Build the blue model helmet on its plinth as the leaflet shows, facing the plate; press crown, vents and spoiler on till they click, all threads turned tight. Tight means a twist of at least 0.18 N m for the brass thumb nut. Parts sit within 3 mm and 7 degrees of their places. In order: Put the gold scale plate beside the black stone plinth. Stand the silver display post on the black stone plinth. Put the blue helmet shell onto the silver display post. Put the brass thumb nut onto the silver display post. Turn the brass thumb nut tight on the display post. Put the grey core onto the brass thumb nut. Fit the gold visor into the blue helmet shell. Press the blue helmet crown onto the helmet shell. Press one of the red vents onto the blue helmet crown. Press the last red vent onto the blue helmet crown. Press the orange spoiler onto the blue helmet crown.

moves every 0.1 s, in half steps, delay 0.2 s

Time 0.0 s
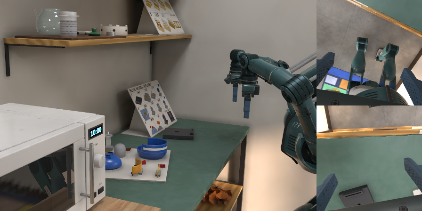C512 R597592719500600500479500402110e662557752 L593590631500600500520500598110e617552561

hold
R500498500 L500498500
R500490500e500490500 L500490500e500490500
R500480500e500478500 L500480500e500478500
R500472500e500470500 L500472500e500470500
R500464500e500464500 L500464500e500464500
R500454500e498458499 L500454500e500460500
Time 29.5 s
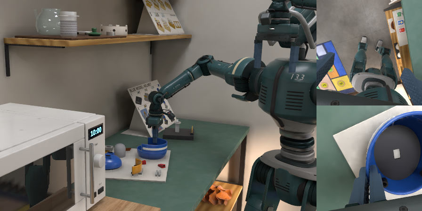C512 R499641686500600500470500405004e561547709 L586531525499600500440500580110e654493498

R523470551500568500500e543492514
R525470556500574500500e544488512
R525472559500576500500
R525470559499576502500
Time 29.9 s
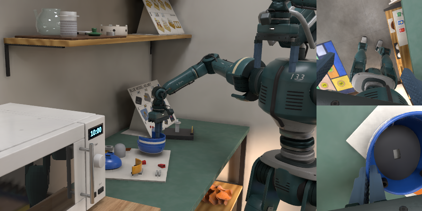C512 R504635697500600500430500429004e570545711 L586531526499600500440500580110e654493498

R525470559499576502500
R526470557500574500500e538488504
R526470557500576500500
R525470556500576500500
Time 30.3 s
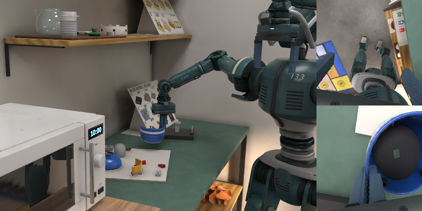C512 R509629710500600500402500480004e578541713 L586531525499600500440500580110e654493498

R525470556500576500500
R525470559500576500500
R525470559500574500500e523488499
R525470556500576500500e521492500
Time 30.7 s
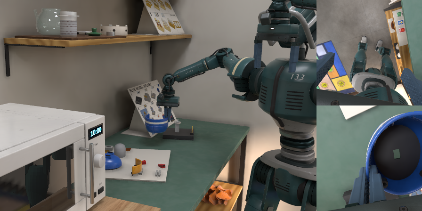C512 R515622723500600500408500538004e584537713 L586531525499600500440500580110e654493498

R526470557500576500500e516492499
R525470559502576501500
R524470558502576501500
R525472556500574500500
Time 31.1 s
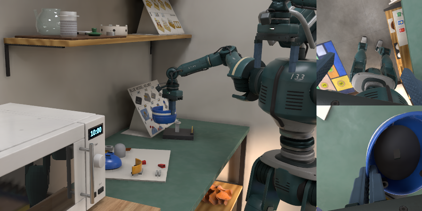C512 R520616736500600500444500583004e588535712 L586531526499600500440500580110e654493498

R522480552500570500500
R520492547500560500500
R514512530500538500500
R506524514502518501500
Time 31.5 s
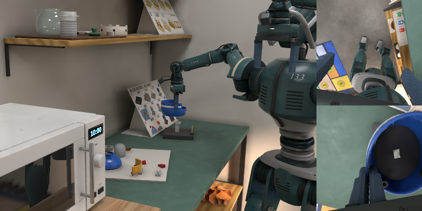C512 R525611748500600500497500600004e587533712 L586531525499600500440500580110e654493498

R501518503
R500506500501502498500
hold
hold
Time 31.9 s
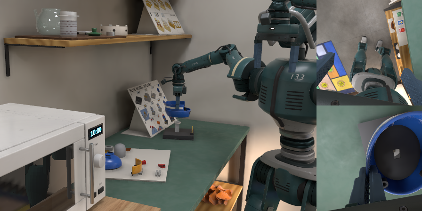C512 R527614751499600500510500599004e586535712 L586531526499600500440500580110e654493498

R502510501502500501500
R503520499
R501522498
R498520499e498514504
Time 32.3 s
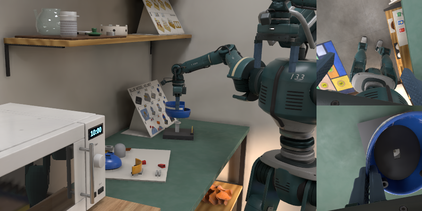C512 R527616751500600500511500599004e586535712 L586531525499600500440500580110e654493498

R499518502
R500516500
hold
R498502499
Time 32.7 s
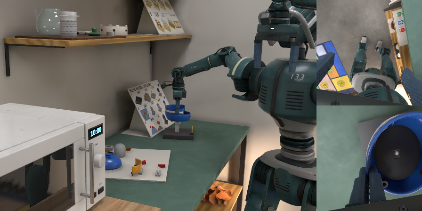C512 R527620751500600500511500599004e586538713 L586531526499600500440500580110e654493498

R500500500
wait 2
R500500500
R499504502501500498500
R499506502
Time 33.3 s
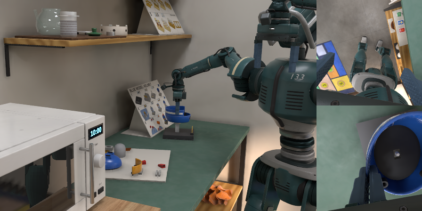C512 R527621751500600500511500599004e586538713 L586531525499600500440500580110e654493498

R500508500
R500508500
R500508500
R500506500
